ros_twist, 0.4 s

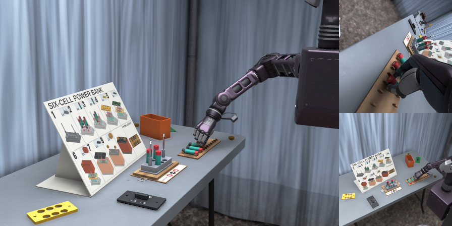R 466 -197 19, 29 -4 -96, 12 99 0, 7, tips 13 25 105, 13 53 106, 5 36 62, -9 34 55, -18 33 50. Base. Camera 98 1244 505, 32 -92 -23, -94 -34 3

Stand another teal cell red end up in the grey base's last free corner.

twist: {linear: {x: 0.002, y: 0.000, z: 0.014}, angular: {x: 0.00, y: 0.00, z: 0.00}}
gripper: {position: 0.004}
thumb: {thumb_x: 0.000, thumb_y: 0.000, thumb_z: 0.000}
index: {index_x: 0.000, index_y: 0.000, index_z: 0.000}
middle: {middle_x: 0.000, middle_y: 0.000, middle_z: -0.006}
ring: {ring_x: 0.000, ring_y: 0.000, ring_z: 0.000}
little: {little_x: 0.002, little_y: 0.000, little_z: -0.003}
cmd_vel: {linear: {x: 0.000, y: 0.000}, angular: {z: 0.000}}
